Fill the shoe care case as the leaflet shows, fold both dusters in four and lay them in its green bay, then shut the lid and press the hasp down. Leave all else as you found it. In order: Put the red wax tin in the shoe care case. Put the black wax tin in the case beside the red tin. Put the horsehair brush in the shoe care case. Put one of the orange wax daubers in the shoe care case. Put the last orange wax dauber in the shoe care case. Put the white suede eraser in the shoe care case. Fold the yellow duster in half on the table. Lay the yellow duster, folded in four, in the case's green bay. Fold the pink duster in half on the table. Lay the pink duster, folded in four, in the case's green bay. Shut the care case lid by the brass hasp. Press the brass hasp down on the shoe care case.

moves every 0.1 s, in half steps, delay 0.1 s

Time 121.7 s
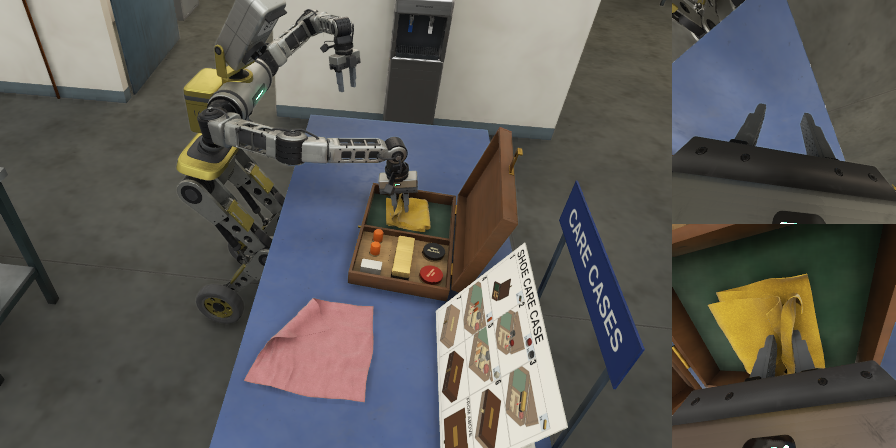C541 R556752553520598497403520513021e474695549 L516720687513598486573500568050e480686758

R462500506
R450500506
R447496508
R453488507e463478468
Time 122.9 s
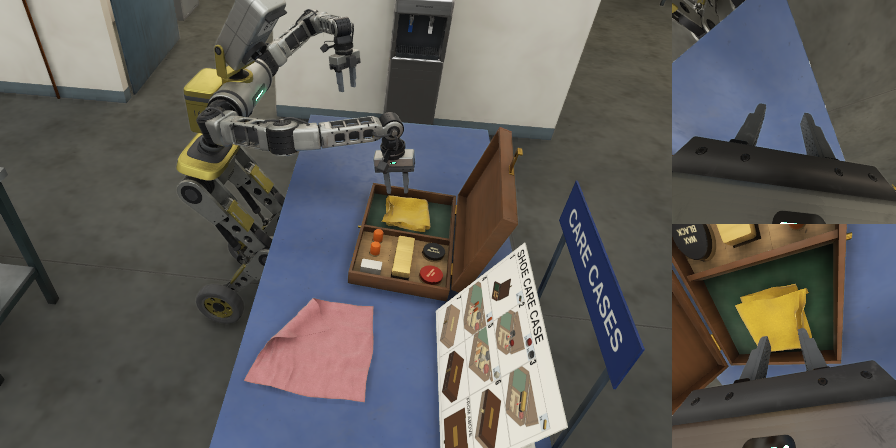C541 R552730550519598496404520520039e469685546 L516720687514598486573500568050e480686758

R510490494
hold
R502500499
hold
R500500500
hold
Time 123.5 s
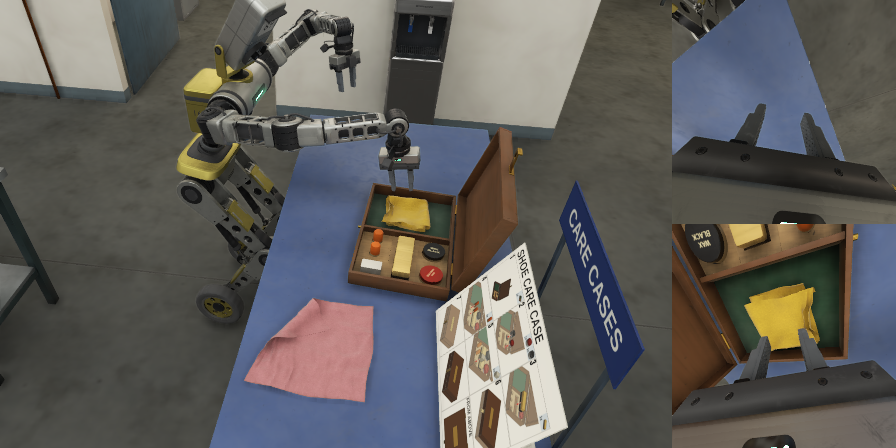C541 R554728549519598496404520521039e472685550 L516720687513598486573500568050e480686758

R500500500500502500500
R500500500
hold
hold
R493506516504494502500 L506506487500504500490
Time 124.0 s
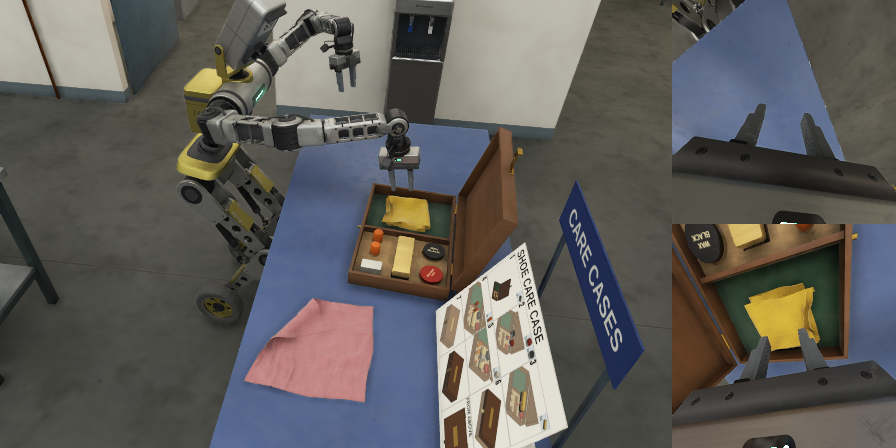C541 R554728549519598495404520522039e472685550 L516720687513598486573500568050e480686758

R483514538508488507500 L513512471499512498500
R470524568516482512500e493504488 L523522447497522499500
R460532595522474515500e496508489 L533530425497530499500
R456536607524470518500e499520494 L539538412497536499500
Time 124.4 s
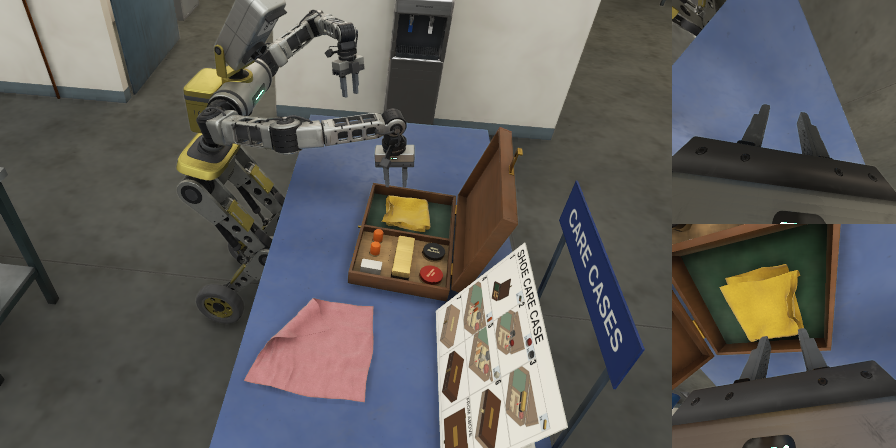C541 R549732560513599506402512512039e471685548 L520723678512598483581500558040e485685754

R455536602524470518500e507524500 L541540407497540499500
R466526577519476512500e505518501 L541540404496540498500
R478514550514486508500 L541540404496540498500
R490506522507494505500 L540538410496538498500
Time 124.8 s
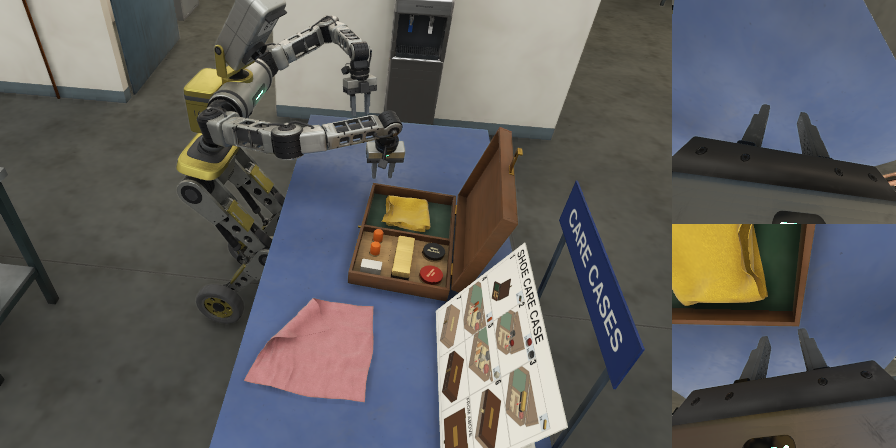C541 R541739579500598522400501494039e472689548 L528732658507597478595501532040e498685739

R497504506 L538534418496534498500e537508425
L528524440496524498500e525506444
L517514462499516498500
L509506483499508498500
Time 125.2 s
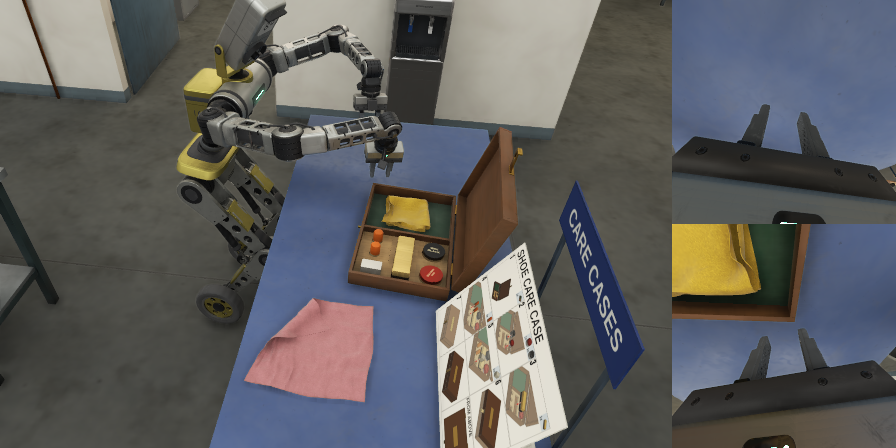C541 R540739581498597524400500492039e472690548 L535739642502597476599500510040e506687723

hold
R500498500
L500500500
hold
B500500496
